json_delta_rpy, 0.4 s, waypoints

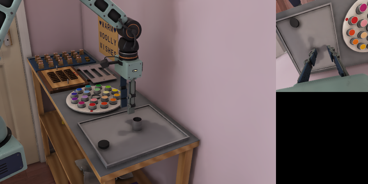R 493 -85 87, -1 0 -100, 25 97 0, 44. Camera -102 -724 568, 64 63 -44, 71 -70 3

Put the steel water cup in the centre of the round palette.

{"arm": {"position": {"x": 3.9, "y": -51.1, "z": -10.6}, "rotation": {"roll": -0.4, "pitch": -0.1, "yaw": 0.0}}}
